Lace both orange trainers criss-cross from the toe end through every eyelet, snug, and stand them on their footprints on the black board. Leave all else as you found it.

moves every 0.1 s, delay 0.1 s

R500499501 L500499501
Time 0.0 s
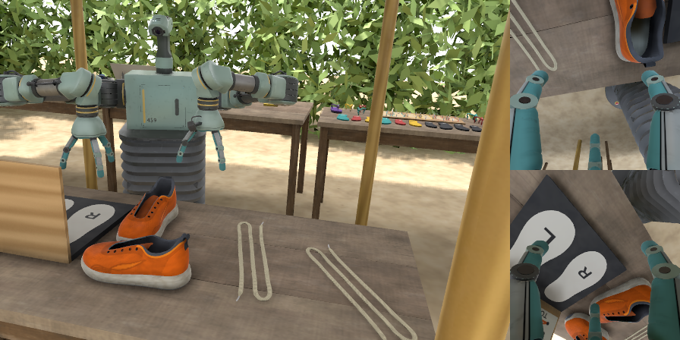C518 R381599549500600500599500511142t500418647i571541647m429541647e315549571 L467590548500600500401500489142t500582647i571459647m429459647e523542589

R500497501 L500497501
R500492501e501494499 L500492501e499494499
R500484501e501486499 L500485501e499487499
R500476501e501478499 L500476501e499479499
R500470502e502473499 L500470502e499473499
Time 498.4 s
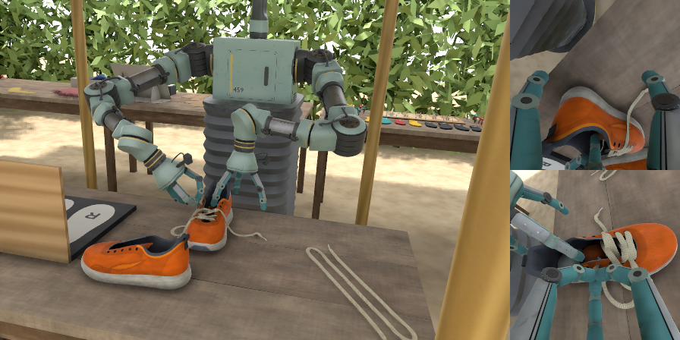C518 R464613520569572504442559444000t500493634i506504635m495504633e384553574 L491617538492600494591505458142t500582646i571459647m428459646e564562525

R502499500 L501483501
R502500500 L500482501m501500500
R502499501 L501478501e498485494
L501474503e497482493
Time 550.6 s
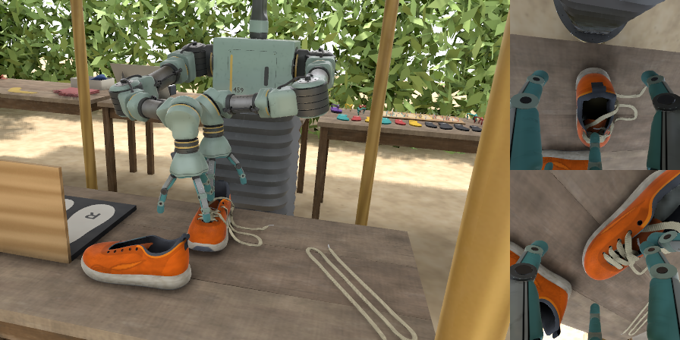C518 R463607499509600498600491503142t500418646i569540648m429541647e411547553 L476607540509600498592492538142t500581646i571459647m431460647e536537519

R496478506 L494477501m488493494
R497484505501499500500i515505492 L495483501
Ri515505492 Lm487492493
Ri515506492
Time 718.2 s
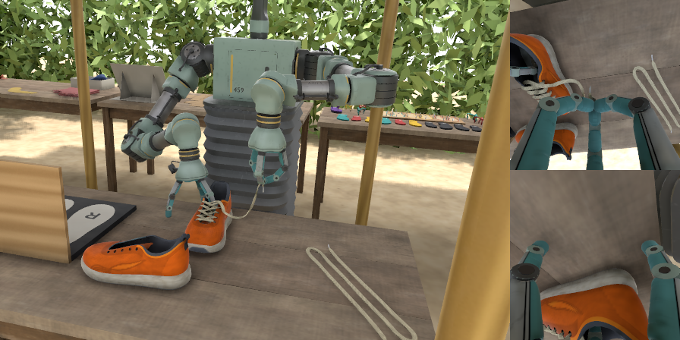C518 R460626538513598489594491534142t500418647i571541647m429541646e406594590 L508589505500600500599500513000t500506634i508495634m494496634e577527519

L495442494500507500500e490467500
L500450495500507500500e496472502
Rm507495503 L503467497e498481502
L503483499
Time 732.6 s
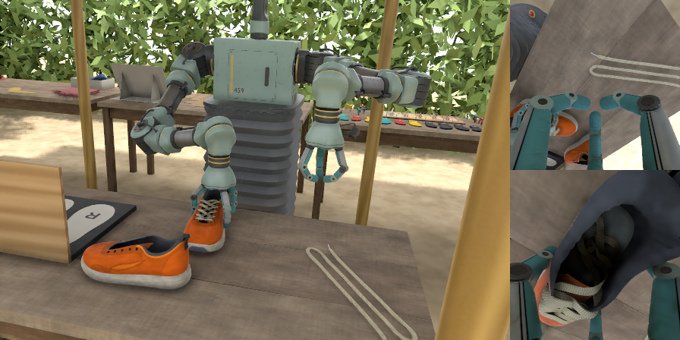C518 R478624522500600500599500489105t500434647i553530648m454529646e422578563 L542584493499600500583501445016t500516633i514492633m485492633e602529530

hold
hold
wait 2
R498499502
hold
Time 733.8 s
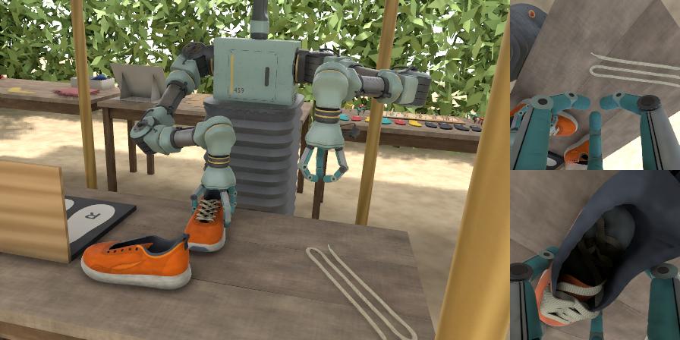C518 R478624522500600500599500489101t500435647i550529648m456530647e422578563 L542584493499600500583501445016t500516633i514492633m485492633e602529530

Rt500525499i486490498m523480495
Rt500524499i491490499m521479495
Ri489490498m520480495
hold
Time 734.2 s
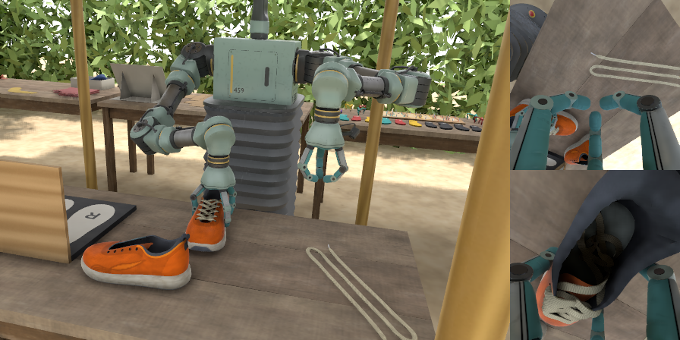C518 R477624522500600500599500488093t500436646i541527648m460532646e422578563 L542584493499600500583501445016t500516633i514492633m486492633e602529530

R500496501
R500485501
R499471501
R496465502500506500500
R493467504500513500500
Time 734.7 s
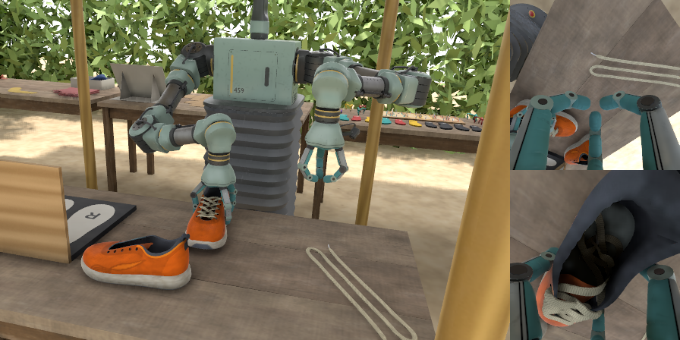C518 R478620522500600500599500489092t500437646i540527647m462532646e421575561 L542584493499600500583501445016t500516633i514492633m485492633e602530530

R489477506500524500500e485480493
R486485507500532500500e483485498
R483492509500538500500e482489502
R483494509500540500500
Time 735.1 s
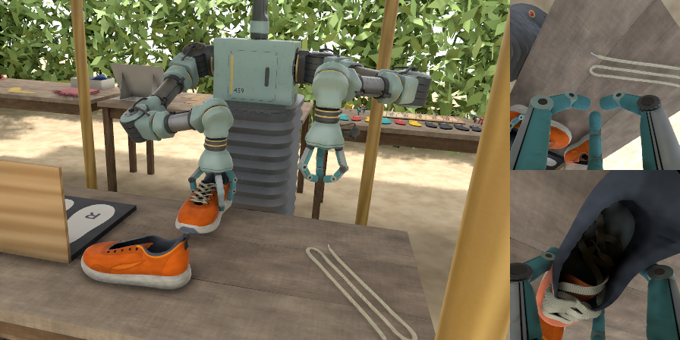C518 R475612523501600500594500467092t500437646i540527647m462532646e415567558 L542584493499600500583501445016t500516633i514492633m485492633e602530530

R483494510500540500500
R483495509500540500500
R481494508500540500500e480488504
R478495507500540501500e480490506
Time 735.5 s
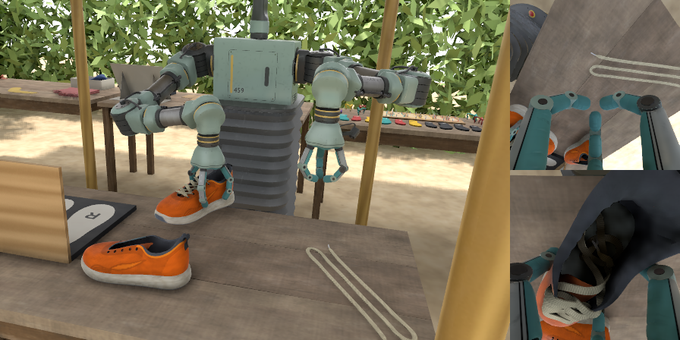C518 R469611526501600500569499428092t500437646i540527647m462532646e408562560 L542584493499600500583501445016t500516633i514492633m485492633e602529530

R475495505500540500500
R471496503500540500500
R469496501500540500500
R468496501500540500500
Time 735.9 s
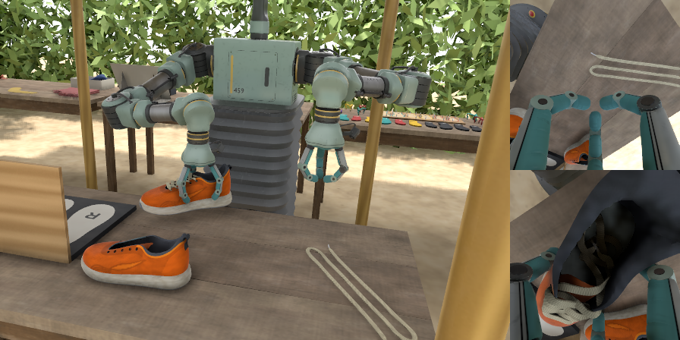C518 R462610528500600500529499404092t500437646i540527647m462532646e400559563 L542584493499600500583501445016t500516633i514492633m485492633e602530530

R468496501501540500500e478490512
R469497501500540500500e479492513
R469496500500540500500e480492513
R467497500500540501500e480491514
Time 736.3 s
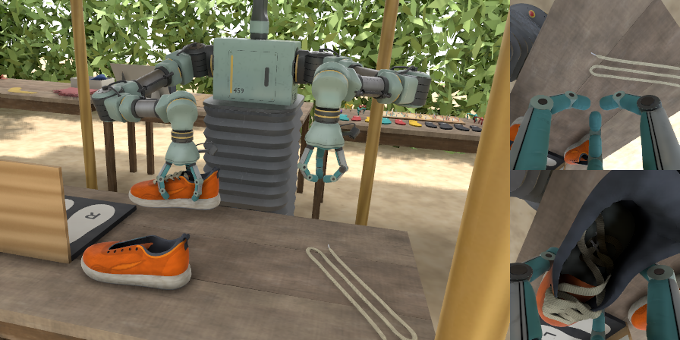C518 R451609528501600500482500402092t500437646i540527647m462532646e392555567 L542584493499600500583501445016t500516633i514492633m485492633e602530530

R464497497500540501500
R461499495500540500500
R459499492500540500500
R458500491500540500500
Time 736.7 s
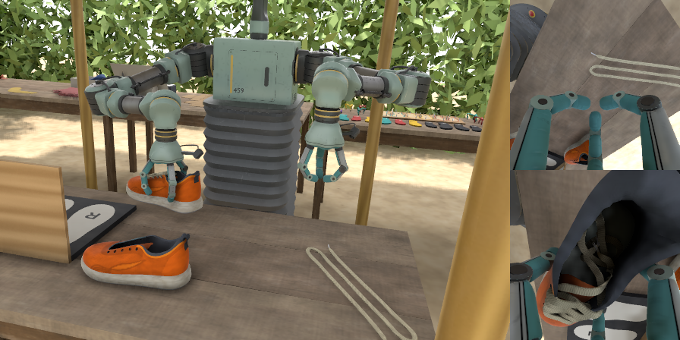C518 R439609527500600500439500421092t500437646i540527647m462532646e385551572 L542584493499600500583501445016t500516633i514492633m485492633e602529530

R457499490500540500500
R457500490500540500500
R457500490500540500500e489497512
R457500489500539500500
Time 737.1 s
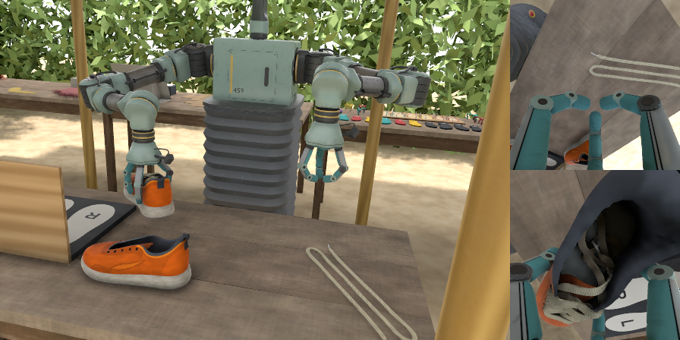C518 R425609524500600500409500457092t500437646i540527647m462532646e379548578 L542584493500600500583501445016t500516633i514492633m486492633e602530530

R456500489500532500500
R455501488500523501500
R454501487500515501500
R453502487500511500500
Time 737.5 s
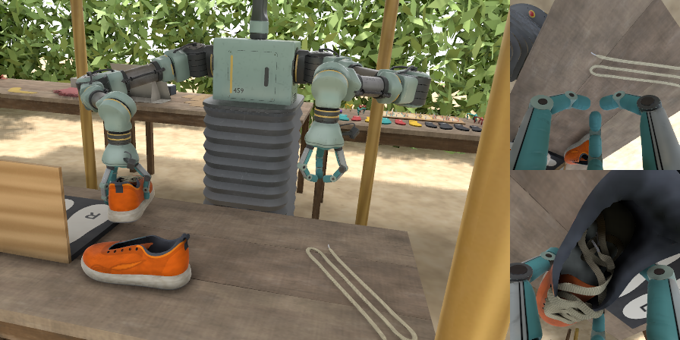C518 R410610520500600500400500496092t500437646i540527647m462532646e376547582 L542584493500600500583501445016t500516633i514492633m485492633e602530530

R452502487500510500500
R452503487500510500500
R453502487499510500500
R455503487499510500500
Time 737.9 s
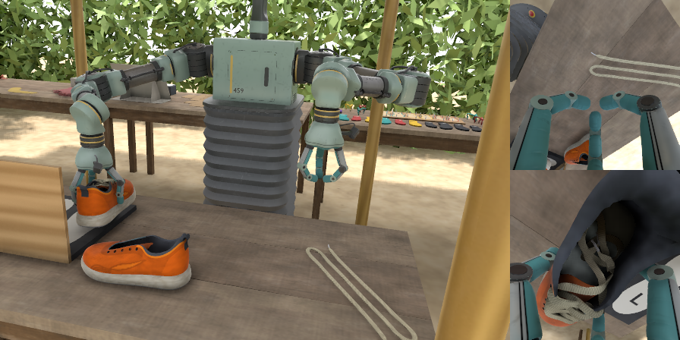C518 R393612516500600501400500509092t500437646i540527647m462532646e375547584 L542584493500600500583501445016t500516633i514492633m486492633e602530530

R462506487499508501500
R471509486500506501500
R483511488
R492512491
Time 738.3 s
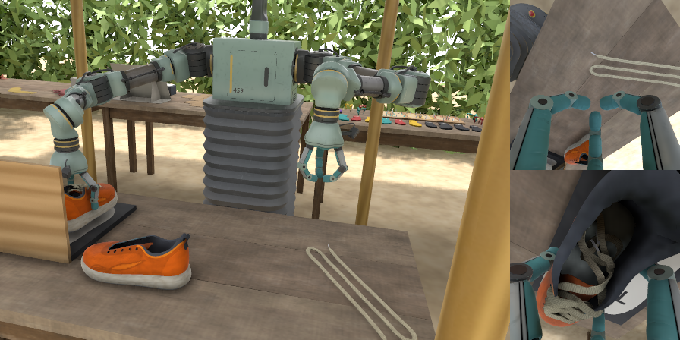C518 R379614511500600500402500519092t500437646i540527647m462532646e376548582 L542584493500600500583500445016t500516633i514492633m485492633e602530530

R498510496
R500508499
hold
hold
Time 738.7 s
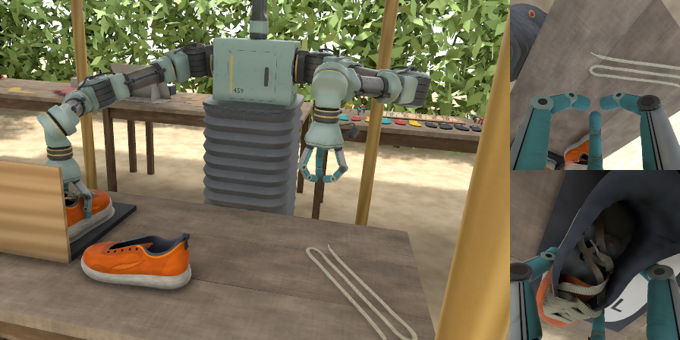C518 R377619508499600500402499520092t500437646i540527647m462532646e379550579 L542584493500600500583501445016t500516633i514492633m486492633e602530530

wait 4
R502497501
hold
R502497501
R502497501500501499500
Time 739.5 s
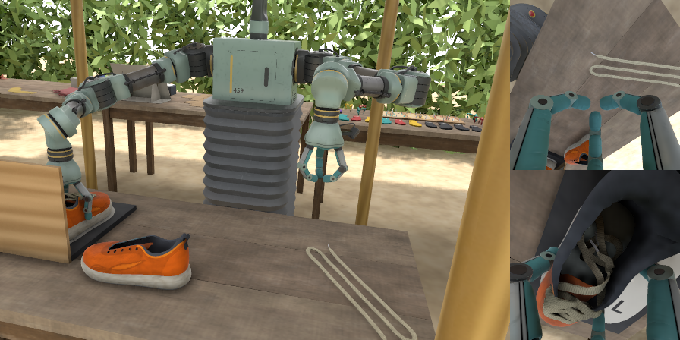C518 R377619508499600500402499520092t500437646i540527647m462532646e379550579 L542584493500600500583500445016t500516633i514492633m486492633e602530530

hold
hold
R502498501
R504498501
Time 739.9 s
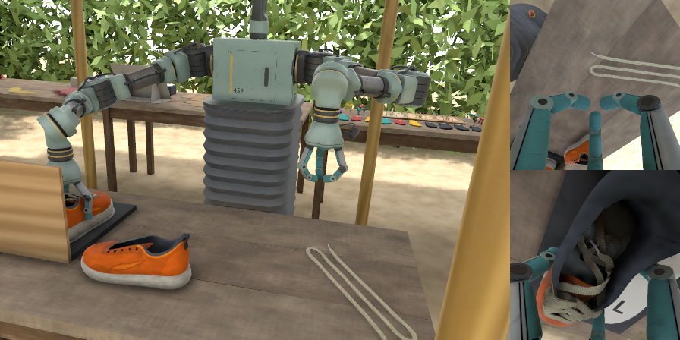C518 R377619508500600500402500521092t500437646i540527647m462532646e379550579 L542584493500600500583501445016t500516633i514492633m486492633e602530530

R504499501
hold
R501500502
hold
